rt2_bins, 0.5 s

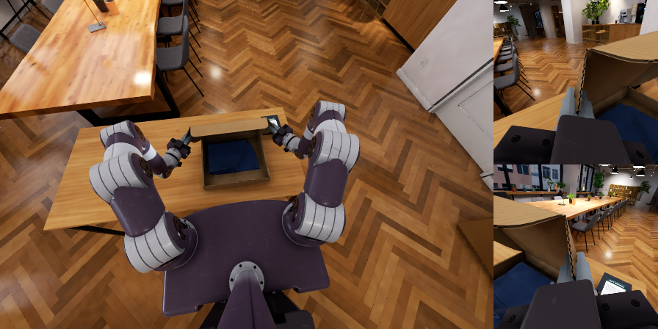R 567 -205 301, 85 52 -12, 53 -80 28, 7. L 564 194 299, 86 -50 -12, -51 -81 -28, 7. Base. Camera 6 -8 1004, 45 -7 -89, -14 -99 0

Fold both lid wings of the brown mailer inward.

0 125 131 127 124 128 135 128 125 124 126 130 128 120 128 128 128 128
